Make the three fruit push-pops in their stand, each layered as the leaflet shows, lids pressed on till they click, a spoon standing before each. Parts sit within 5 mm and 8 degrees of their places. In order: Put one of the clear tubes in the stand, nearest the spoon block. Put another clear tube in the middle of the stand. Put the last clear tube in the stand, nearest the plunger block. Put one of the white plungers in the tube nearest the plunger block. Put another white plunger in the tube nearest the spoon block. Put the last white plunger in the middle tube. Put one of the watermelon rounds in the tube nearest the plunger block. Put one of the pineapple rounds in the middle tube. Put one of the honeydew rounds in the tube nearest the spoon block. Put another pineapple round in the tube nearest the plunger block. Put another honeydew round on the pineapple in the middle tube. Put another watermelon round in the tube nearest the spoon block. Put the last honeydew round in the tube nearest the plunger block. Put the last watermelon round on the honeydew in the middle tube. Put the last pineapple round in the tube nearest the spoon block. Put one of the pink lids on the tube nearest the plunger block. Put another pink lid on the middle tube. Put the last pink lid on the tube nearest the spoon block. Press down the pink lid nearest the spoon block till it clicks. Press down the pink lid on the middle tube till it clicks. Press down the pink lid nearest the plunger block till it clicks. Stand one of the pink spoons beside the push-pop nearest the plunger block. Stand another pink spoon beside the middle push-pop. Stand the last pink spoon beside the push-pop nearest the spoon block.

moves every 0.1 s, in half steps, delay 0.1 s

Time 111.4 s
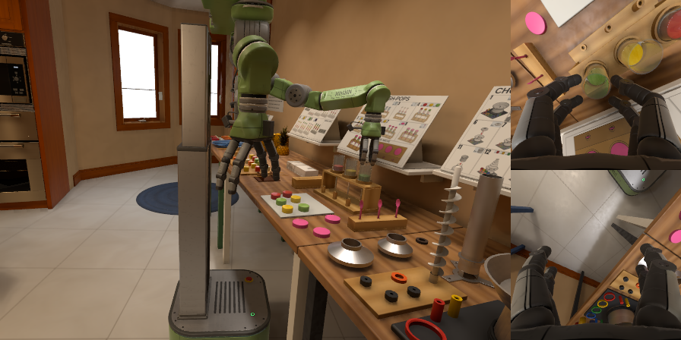C515 R499546406500600500565500576126t518426647i518574647m482574647r482426647e495508479 L611554526500600500525500597042t519529646i518471646m482471646r482529646e546497568

L419462478500488500500
L403484472500488500500
L399506470501486502500e440532496
L401524472501484502500
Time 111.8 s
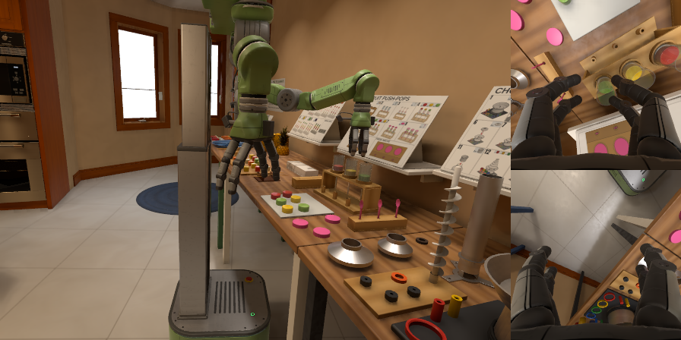C515 R498546406500600500565500576126t518426647i518574647m482574647r482426647e495508479 L596547522501600500518500598043t519530646i518470646m482470646r482530646e536503567

L403532472499484503500
L406540473499484503500
L409544473501484502500
L408550476501484502500
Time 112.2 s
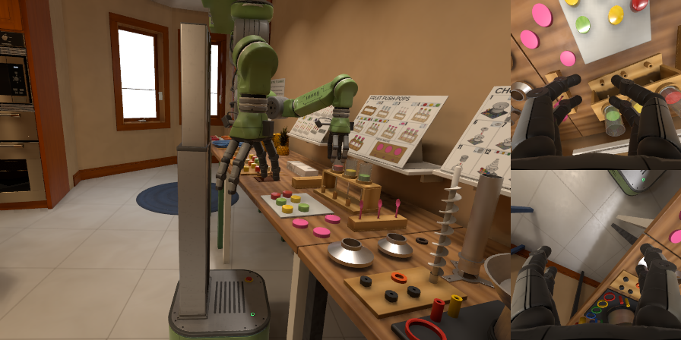C515 R499546406500600500565500576126t518426647i518574647m482574647r482426647e495508479 L576553515501600500506500600043t519530646i518470646m482470646r482530646e523512568

L410550475500482500500
L413554476498482501500
L415556476498484501500
L418560477498486501500
